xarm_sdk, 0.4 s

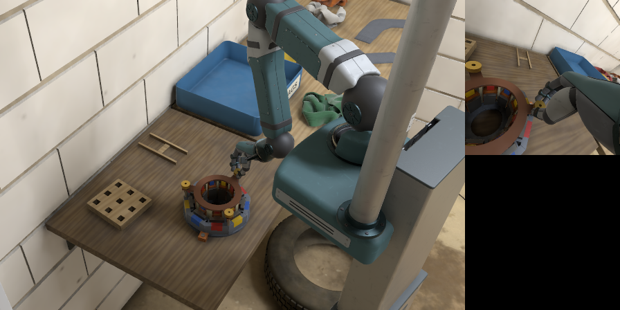R 425 -38 102, 12 19 -97, 89 -45 2, 16, tips 17 32 124, 24 62 125, 6 65 124. Base. Camera -300 812 1214, 48 -55 -68, -72 -69 5
arm.set_servo_cartesian([424.9, -38.5, 101.6, 178.8, -13.0, 63.7])
arm.set_gripper_position(141)
arm.move_thumb(17.1, 32.3, 124.0)
arm.move_index(24.1, 61.7, 125.0)
arm.move_middle(5.8, 64.7, 124.3)
base.move(0.0, 0.0, 0.0)

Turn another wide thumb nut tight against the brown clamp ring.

arm.set_servo_cartesian([424.5, -39.1, 101.5, 178.8, -13.4, 63.2])
arm.set_gripper_position(8)
arm.move_thumb(22.8, 64.3, 109.6)
arm.move_index(21.0, 46.8, 119.1)
arm.move_middle(5.1, 50.1, 117.9)
